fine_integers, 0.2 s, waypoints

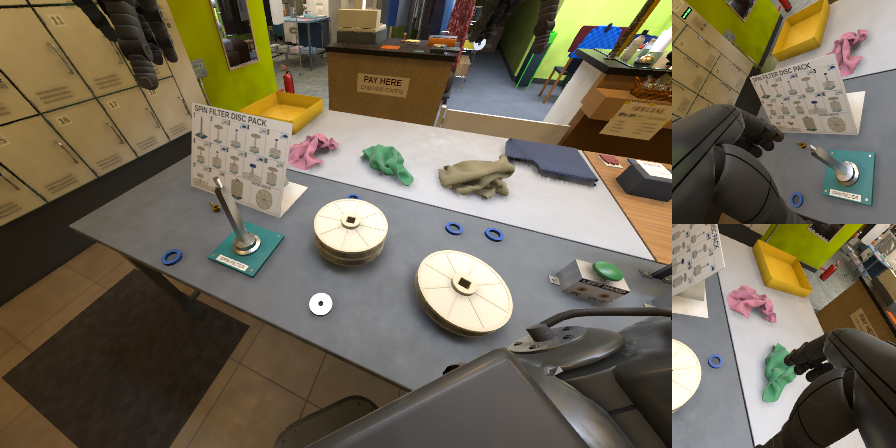R 404 -376 495, 0 0 -100, 100 0 0, 81, tips 13 -10 103, 18 89 104, 3 90 105, -11 90 102, -24 88 86. L 410 33 496, 0 0 -100, -100 0 0, 81, tips 13 10 103, 18 -89 104, 3 -90 105, -11 -90 102, -24 -88 86. Base. Head -21 46. Camera 127 -30 540, 64 -25 -72, -36 -93 0
40367,-37571,49548,-22193,-22195,-2,8060,1253,-1035,10329,1775,8898,10427,330,8962,10528,-1055,8990,10218,-2366,8784,8576,41005,3300,49630,22230,-22196,-40,8060,1264,1035,10330,1774,-8904,10425,333,-8953,10525,-1054,-9012,10210,-2364,-8789,8573,0,0,0,-3652,8070

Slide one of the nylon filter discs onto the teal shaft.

40365,-37578,49543,-22194,-22195,-2,8060,1252,-1034,10330,1776,8898,10428,329,8961,10529,-1056,8989,10218,-2367,8784,8577,41002,3294,49632,22230,-22198,-37,8060,1264,1035,10330,1674,-8904,10425,333,-7853,10525,-1054,-8612,10310,-2364,-8789,8573,-4,-2,2,-3652,8070
